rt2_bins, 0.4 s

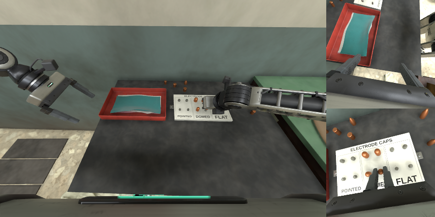R 447 -219 49, 51 -1 -86, -2 -100 0, 15. L 369 295 145, -3 -57 -82, -100 6 0, 109. Base. Head 0 52. Camera 115 0 459, 61 0 -79, 0 -100 0

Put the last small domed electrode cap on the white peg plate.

0 128 128 122 128 128 128 255 128 128 128 128 128 128 3 128 128 128 128 128
